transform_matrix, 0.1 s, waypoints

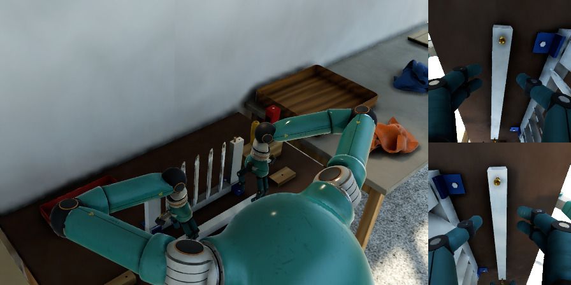R 405 -242 837, -2 17 -98, -100 -9 0, 49, tips 0 -34 146, 12 32 147, -12 33 147. L 383 40 833, 2 -17 -99, 100 9 1, 49, tips 0 33 145, 12 -33 146, -12 -33 147. Base. Camera -460 610 1935, 63 -50 -60, -59 -81 6
right matrix: 0.091 -0.996 -0.016 0.405 -0.980 -0.092 0.175 -0.242 -0.175 0.000 -0.984 0.837; gripper: 0.049; thumb: 0.000 -0.034 0.146; index: 0.012 0.032 0.147; middle: -0.012 0.033 0.147
left matrix: -0.086 0.996 0.023 0.383 0.982 0.088 -0.167 0.040 -0.169 0.008 -0.986 0.833; gripper: 0.049; thumb: 0.000 0.033 0.145; index: 0.012 -0.033 0.146; middle: -0.012 -0.033 0.147
base: 0.000 0.000 0.000

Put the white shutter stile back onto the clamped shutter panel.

right matrix: 0.096 -0.995 -0.015 0.406 -0.980 -0.098 0.174 -0.243 -0.175 -0.002 -0.985 0.824; gripper: 0.044; thumb: 0.000 -0.030 0.146; index: 0.012 0.027 0.147; middle: -0.012 0.028 0.147
left matrix: -0.089 0.996 0.021 0.383 0.981 0.091 -0.169 0.040 -0.170 0.005 -0.985 0.822; gripper: 0.045; thumb: 0.000 0.030 0.145; index: 0.012 -0.029 0.146; middle: -0.012 -0.029 0.147
base: -0.001 0.000 0.000
